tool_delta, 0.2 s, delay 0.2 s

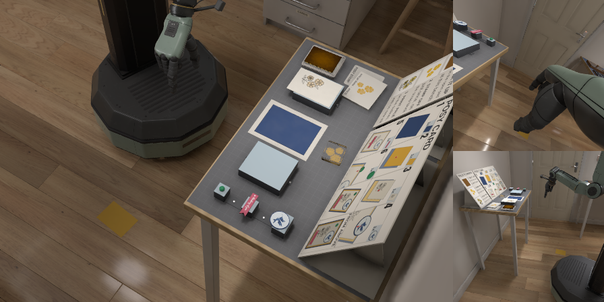R -108 1201 1035, 15 98 -13, -53 -3 -84, 60, tips 20 3 150, 20 111 151, 8 52 89, -14 48 80. Base. Camera 2079, 0 84 55, 100 -1 0

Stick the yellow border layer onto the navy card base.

R500500500500500500522t500484498i500513498m499500500r500500500 B500500500
